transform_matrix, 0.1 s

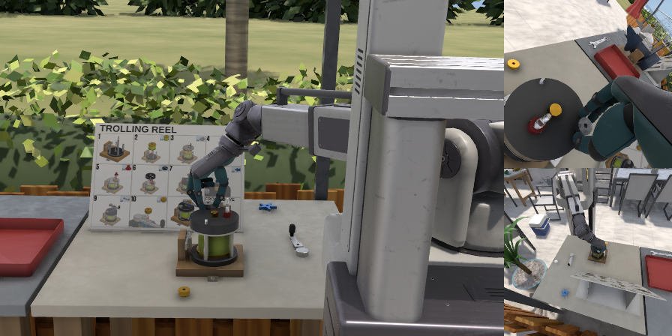R 538 453 139, 2 -1 -100, -31 95 -2, 22, tips 15 27 122, 24 63 123, 6 65 123, -9 31 79, -18 32 71. Base. Camera -757 324 621, 96 2 -29, 3 -100 3
matrix: -0.951 -0.309 0.025 0.538 -0.310 0.951 -0.010 0.453 -0.021 -0.017 -1.000 0.139; gripper: 0.022; thumb: 0.015 0.027 0.122; index: 0.024 0.063 0.123; middle: 0.006 0.065 0.123; ring: -0.009 0.031 0.079; little: -0.018 0.032 0.071
base: 0.000 0.000 0.000

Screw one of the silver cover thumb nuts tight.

matrix: -0.977 -0.211 0.015 0.538 -0.211 0.977 -0.010 0.455 -0.012 -0.013 -1.000 0.140; gripper: 0.013; thumb: 0.016 0.037 0.119; index: 0.023 0.059 0.122; middle: 0.006 0.062 0.122; ring: -0.009 0.031 0.077
